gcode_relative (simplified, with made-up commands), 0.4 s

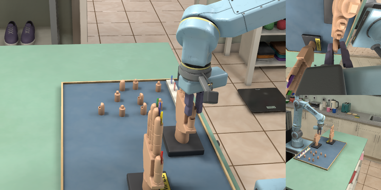R 416 -37 153, 0 0 -100, -94 -33 0, 16. Camera 676 782 688, -15 -85 -51, -99 15 5

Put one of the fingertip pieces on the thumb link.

G91 G1 X-0.1 Y0.0 Z-4.8 A0.0 B0.0 C0.0 S0.0
